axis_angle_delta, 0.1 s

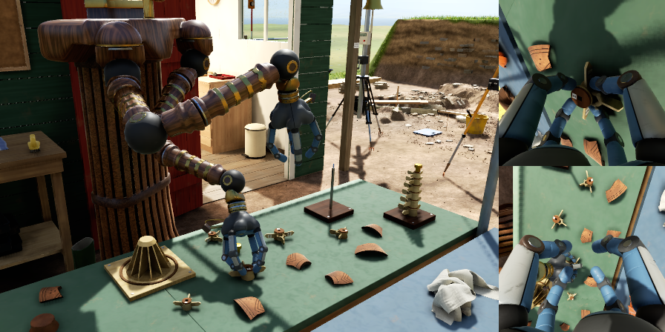R 701 -227 371, 8 22 -97, 44 -88 -17, 55, tips 0 -37 179, 37 0 178, 0 37 178, -37 0 178. L 606 -374 30, 39 -45 -80, -91 -4 -42, 39, tips 0 31 177, 27 1 178, 0 -27 177, -32 -1 178. Base. Camera 1078 -1436 769, -38 87 -33, 92 40 0

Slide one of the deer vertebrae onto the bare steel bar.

right position: 0.0 0.0 0.0; gripper: 5.5; thumb: 0.0 -0.1 0.0; index: 0.0 0.0 0.0; middle: 0.0 0.0 0.0; ring: 0.0 0.0 0.0
left position: 0.0 0.0 -0.1; rotation: 0.28 -0.89 -0.36 0.1; gripper: 2.5; thumb: 0.0 -0.8 -0.3; index: -1.2 0.0 -0.5; middle: 0.0 1.1 -0.5; ring: 1.1 0.2 -0.5
base: 0.0 0.0 0.0
